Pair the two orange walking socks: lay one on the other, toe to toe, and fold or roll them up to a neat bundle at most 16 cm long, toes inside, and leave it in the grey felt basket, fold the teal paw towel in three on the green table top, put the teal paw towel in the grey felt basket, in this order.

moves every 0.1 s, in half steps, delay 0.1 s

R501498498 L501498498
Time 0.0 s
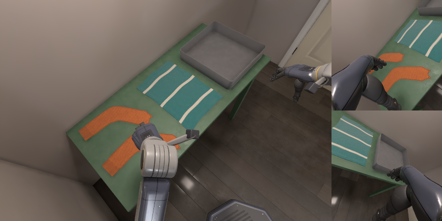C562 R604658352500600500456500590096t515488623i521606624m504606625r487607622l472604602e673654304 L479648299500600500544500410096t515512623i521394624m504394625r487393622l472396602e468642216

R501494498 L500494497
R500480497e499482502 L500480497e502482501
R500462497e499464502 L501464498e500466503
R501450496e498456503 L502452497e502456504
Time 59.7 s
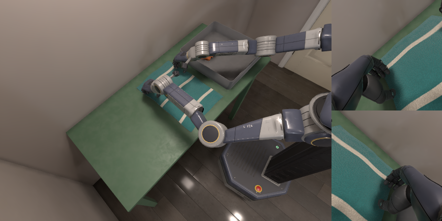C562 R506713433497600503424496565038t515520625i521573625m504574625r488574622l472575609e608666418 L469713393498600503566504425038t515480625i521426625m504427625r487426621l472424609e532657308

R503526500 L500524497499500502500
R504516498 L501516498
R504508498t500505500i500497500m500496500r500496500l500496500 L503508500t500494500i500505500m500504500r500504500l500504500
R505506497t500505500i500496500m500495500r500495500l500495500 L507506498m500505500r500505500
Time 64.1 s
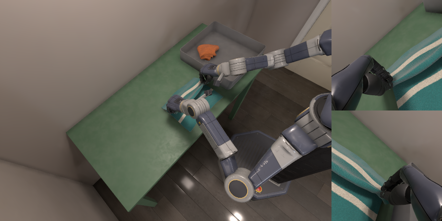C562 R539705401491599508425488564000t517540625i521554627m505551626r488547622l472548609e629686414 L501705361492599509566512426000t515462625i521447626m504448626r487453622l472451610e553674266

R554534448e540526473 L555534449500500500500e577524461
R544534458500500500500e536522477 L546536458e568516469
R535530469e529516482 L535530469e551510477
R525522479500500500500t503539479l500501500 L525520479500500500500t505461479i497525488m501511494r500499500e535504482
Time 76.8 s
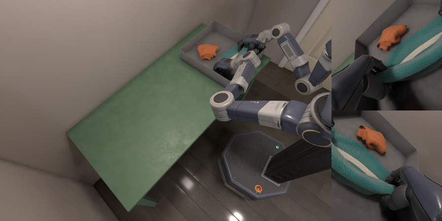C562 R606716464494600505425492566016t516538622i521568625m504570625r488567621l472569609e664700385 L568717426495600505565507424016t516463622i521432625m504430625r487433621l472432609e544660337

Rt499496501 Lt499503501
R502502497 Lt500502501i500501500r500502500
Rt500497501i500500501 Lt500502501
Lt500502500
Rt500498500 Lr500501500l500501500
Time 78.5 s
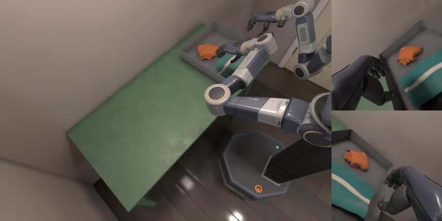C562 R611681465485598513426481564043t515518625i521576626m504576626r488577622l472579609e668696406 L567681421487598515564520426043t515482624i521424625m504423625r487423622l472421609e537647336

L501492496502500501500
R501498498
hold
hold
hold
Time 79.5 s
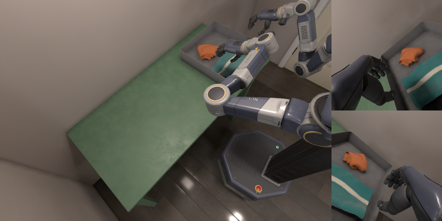C562 R611679465485598513426480564043t515518625i521576626m504576626r488577622l472579609e668695408 L566679420486598516564521426044t515483624i521424625m504423625r487423622l472421609e537646336

hold
hold
hold
hold
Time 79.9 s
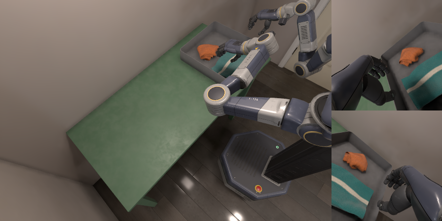C562 R611679465485598513426480564043t515518625i521576626m504576626r488577622l472579609e668695408 L566679420486598516564521426044t515483624i521424625m504423625r487423622l472421609e537646336

hold
hold
hold
hold
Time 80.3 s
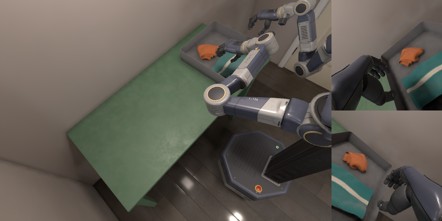C562 R611679465485598513426480564043t515518625i521576626m504576626r488577622l472579609e668695408 L566679420486598516564521426044t515483624i521424625m504423625r487423622l472421609e537646336

done
